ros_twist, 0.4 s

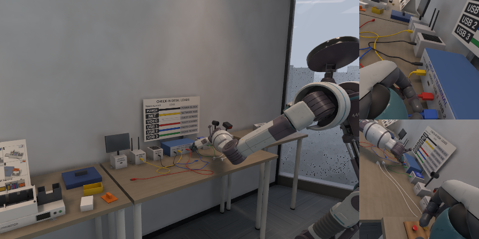R 591 -492 1088, 16 11 -98, 60 78 18, 9, tips 24 37 133, 26 80 135, 8 54 93. L 935 274 841, 73 -1 -69, 8 -99 9, 0, tips 23 -46 133, 29 -66 136, 9 -55 84. Base. Camera -478 1378 1425, 81 -55 -18, -56 -83 0

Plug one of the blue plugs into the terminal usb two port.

right_twist: {linear: {x: 0.000, y: 0.000, z: 0.000}, angular: {x: 0.00, y: 0.00, z: 0.00}}
right_gripper: {position: 0.009}
right_thumb: {thumb_x: 0.000, thumb_y: 0.000, thumb_z: 0.000}
right_index: {index_x: 0.000, index_y: 0.000, index_z: 0.000}
right_middle: {middle_x: 0.000, middle_y: 0.000, middle_z: 0.000}
left_twist: {linear: {x: 0.003, y: -0.001, z: 0.009}, angular: {x: 0.00, y: 0.20, z: 0.01}}
left_gripper: {position: 0.001}
left_thumb: {thumb_x: 0.000, thumb_y: -0.006, thumb_z: -0.002}
left_index: {index_x: 0.000, index_y: 0.006, index_z: -0.003}
left_middle: {middle_x: 0.000, middle_y: 0.000, middle_z: -0.006}
cmd_vel: {linear: {x: 0.000, y: 0.000}, angular: {z: 0.000}}
